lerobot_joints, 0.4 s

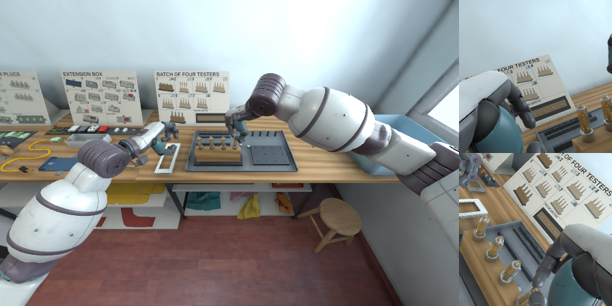R joints 99 40 -67 114 54 -75 40, 722 -24 144, 1 1 -100, 87 49 1, 0, tips 24 41 134, 28 68 136, 9 56 81. L joints 39 42 -7 128 37 -50 32, 703 218 134, 45 -40 -80, -85 7 -51, 10, tips 24 -36 133, 26 -80 135, 9 -54 92. Torso joints 393. Base. Head 0 45. Camera 231 0 546, 71 0 -71, 0 -100 0
{"right_j1.pos": 98.6, "right_j2.pos": 39.6, "right_j3.pos": -66.9, "right_j4.pos": 114.1, "right_j5.pos": 53.9, "right_j6.pos": -75.3, "right_j7.pos": 40.4, "right_grip.pos": 0, "right_thumb_x.pos": 24.1, "right_thumb_y.pos": 41.3, "right_thumb_z.pos": 133.7, "right_index_x.pos": 27.5, "right_index_y.pos": 68.4, "right_index_z.pos": 136.2, "right_middle_x.pos": 9.0, "right_middle_y.pos": 55.6, "right_middle_z.pos": 80.5, "left_j1.pos": 38.7, "left_j2.pos": 42.1, "left_j3.pos": -6.9, "left_j4.pos": 127.9, "left_j5.pos": 37.1, "left_j6.pos": -50.5, "left_j7.pos": 31.9, "left_grip.pos": 9, "left_thumb_x.pos": 23.8, "left_thumb_y.pos": -36.3, "left_thumb_z.pos": 133.2, "left_index_x.pos": 26.5, "left_index_y.pos": -80.0, "left_index_z.pos": 135.2, "left_middle_x.pos": 8.7, "left_middle_y.pos": -54.2, "left_middle_z.pos": 92.4, "t1.pos": 393.0, "forward.pos": 0.0, "left.pos": 0.0, "turn_left.pos": 0.0, "pan.pos": 0.0, "tilt.pos": 45.0}

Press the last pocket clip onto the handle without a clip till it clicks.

{"right_j1.pos": 98.4, "right_j2.pos": 39.6, "right_j3.pos": -67.0, "right_j4.pos": 114.1, "right_j5.pos": 53.7, "right_j6.pos": -75.2, "right_j7.pos": 40.4, "right_grip.pos": 0, "right_thumb_x.pos": 25.1, "right_thumb_y.pos": 46.5, "right_thumb_z.pos": 131.7, "right_index_x.pos": 28.2, "right_index_y.pos": 64.3, "right_index_z.pos": 134.1, "right_middle_x.pos": 9.0, "right_middle_y.pos": 55.6, "right_middle_z.pos": 80.6, "left_j1.pos": 38.7, "left_j2.pos": 42.1, "left_j3.pos": -6.9, "left_j4.pos": 127.8, "left_j5.pos": 37.1, "left_j6.pos": -50.5, "left_j7.pos": 31.9, "left_grip.pos": 9, "left_thumb_x.pos": 23.9, "left_thumb_y.pos": -35.8, "left_thumb_z.pos": 133.2, "left_index_x.pos": 26.5, "left_index_y.pos": -80.0, "left_index_z.pos": 135.1, "left_middle_x.pos": 8.0, "left_middle_y.pos": -54.0, "left_middle_z.pos": 92.0, "t1.pos": 392.9, "forward.pos": 0.1, "left.pos": 0.1, "turn_left.pos": 0.0, "pan.pos": 0.0, "tilt.pos": 45.0}
